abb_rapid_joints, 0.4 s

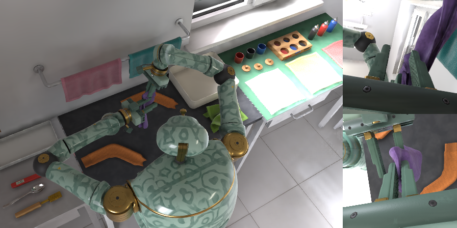R joints 116 30 -70 95 155 -119 15, 473 -68 329, -4 34 -94, 99 14 1, 7. L joints 101 39 -94 121 117 1 149, 454 -72 283, 14 -99 -5, 99 14 -1, 32. Torso joints 244. Base. Camera -289 329 1451, 46 -32 -83, -49 -87 6
T_ROB_R: MoveAbsJ [115.5,29.7,-70.2,95.0,154.5,-119.2,15.3], vmax, fine, tool0;
T_ROB_R: g_MoveTo 6.9;
T_ROB_L: MoveAbsJ [100.5,38.7,-93.7,120.7,117.4,0.6,149.3], vmax, fine, tool0;
T_ROB_L: g_MoveTo 32.1;
Set_torso [243.6];
Set_base [0.0,0.0,0.0];

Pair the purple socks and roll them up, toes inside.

T_ROB_R: MoveAbsJ [115.5,29.7,-70.2,95.0,154.6,-119.2,15.3], vmax, fine, tool0;
T_ROB_R: g_MoveTo 4.8;
Set_base [0.0,0.1,0.0];
